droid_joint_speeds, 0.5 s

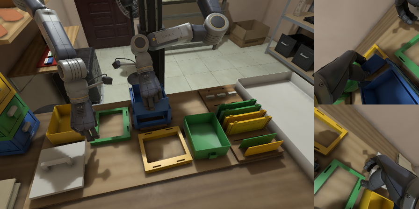R joints 52 88 -125 76 79 -33 37, 546 -331 106, -20 0 -98, 98 -1 -20, 34, tips 15 22 125, 24 71 125, 6 71 126, -10 40 66, -21 39 59. L joints -10 60 -86 71 17 -85 80, 502 -108 139, 11 15 -98, -99 6 -10, 0, tips 14 -40 124, 24 -52 125, 7 -52 125, -10 -43 55, -22 -41 51. Torso joints 703. Base. Camera 980 -164 627, -70 12 -70, 19 98 -2

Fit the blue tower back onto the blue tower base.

[0.00, 0.00, 0.00, 0.00, 0.00, 0.00, -0.01, 0.64, 0.000, 0.000, 0.000, 0.000, 0.000, 0.000, 0.000, 0.000, 0.000, 0.000, 0.000, 0.000, 0.000, 0.000, 0.000, 0.08, -0.06, -0.01, 0.06, -0.05, 0.09, 0.06, 1.00, 0.000, 0.000, 0.000, -0.001, 0.002, 0.000, 0.000, 0.002, 0.000, 0.000, 0.000, 0.000, 0.000, 0.000, 0.000, 0.000, 0.000, 0.000, 0.000]
